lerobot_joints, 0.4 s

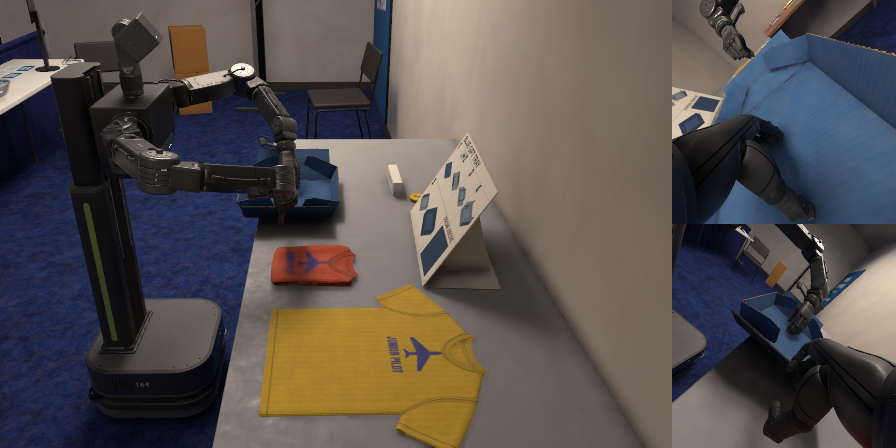R joints 99 63 -110 81 144 -71 -86, 504 -289 75, -1 17 -98, -1 98 17, 28, tips 13 11 90, 13 67 91, 5 37 63, -8 34 56, -18 33 50. L joints 99 38 -116 101 115 -33 -33, 493 55 13, 1 -2 -100, -18 98 -3, 81, tips 13 9 103, 18 -89 104, 3 -90 105, -10 -90 102, -23 -88 86. Torso joints 605. Base. Camera 628 -1746 808, 2 89 -46, 100 -2 1
{"right_j1.pos": 99.4, "right_j2.pos": 62.5, "right_j3.pos": -109.7, "right_j4.pos": 80.7, "right_j5.pos": 144.1, "right_j6.pos": -71.1, "right_j7.pos": -86.4, "right_grip.pos": 35, "right_thumb_x.pos": 13.1, "right_thumb_y.pos": 11.4, "right_thumb_z.pos": 90.4, "right_index_x.pos": 13.0, "right_index_y.pos": 67.0, "right_index_z.pos": 91.5, "right_middle_x.pos": 5.1, "right_middle_y.pos": 37.1, "right_middle_z.pos": 62.5, "right_ring_x.pos": -8.2, "right_ring_y.pos": 33.8, "right_ring_z.pos": 55.8, "right_little_x.pos": -17.7, "right_little_y.pos": 32.8, "right_little_z.pos": 50.4, "left_j1.pos": 98.8, "left_j2.pos": 38.1, "left_j3.pos": -116.0, "left_j4.pos": 100.7, "left_j5.pos": 114.6, "left_j6.pos": -33.4, "left_j7.pos": -33.4, "left_grip.pos": 100, "left_thumb_x.pos": 13.0, "left_thumb_y.pos": 9.1, "left_thumb_z.pos": 102.7, "left_index_x.pos": 17.6, "left_index_y.pos": -89.1, "left_index_z.pos": 103.9, "left_middle_x.pos": 3.4, "left_middle_y.pos": -89.9, "left_middle_z.pos": 105.0, "left_ring_x.pos": -10.5, "left_ring_y.pos": -90.3, "left_ring_z.pos": 102.2, "left_little_x.pos": -23.2, "left_little_y.pos": -87.5, "left_little_z.pos": 85.9, "t1.pos": 604.5, "forward.pos": 0.0, "left.pos": 0.0, "turn_left.pos": 0.0}

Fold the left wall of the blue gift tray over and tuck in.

{"right_j1.pos": 99.1, "right_j2.pos": 61.9, "right_j3.pos": -109.6, "right_j4.pos": 79.5, "right_j5.pos": 144.4, "right_j6.pos": -71.5, "right_j7.pos": -86.8, "right_grip.pos": 34, "right_thumb_x.pos": 13.0, "right_thumb_y.pos": 11.4, "right_thumb_z.pos": 90.4, "right_index_x.pos": 12.8, "right_index_y.pos": 66.8, "right_index_z.pos": 91.4, "right_middle_x.pos": 5.1, "right_middle_y.pos": 36.8, "right_middle_z.pos": 62.8, "right_ring_x.pos": -8.2, "right_ring_y.pos": 33.8, "right_ring_z.pos": 54.9, "right_little_x.pos": -17.9, "right_little_y.pos": 32.3, "right_little_z.pos": 49.9, "left_j1.pos": 98.3, "left_j2.pos": 36.9, "left_j3.pos": -116.9, "left_j4.pos": 99.5, "left_j5.pos": 114.3, "left_j6.pos": -33.9, "left_j7.pos": -33.0, "left_grip.pos": 88, "left_thumb_x.pos": 13.9, "left_thumb_y.pos": 6.1, "left_thumb_z.pos": 102.9, "left_index_x.pos": 17.6, "left_index_y.pos": -89.1, "left_index_z.pos": 103.8, "left_middle_x.pos": 2.3, "left_middle_y.pos": -87.0, "left_middle_z.pos": 107.0, "left_ring_x.pos": -10.4, "left_ring_y.pos": -89.7, "left_ring_z.pos": 102.1, "left_little_x.pos": -23.1, "left_little_y.pos": -87.7, "left_little_z.pos": 85.9, "t1.pos": 603.7, "forward.pos": -0.1, "left.pos": 0.0, "turn_left.pos": 0.0}
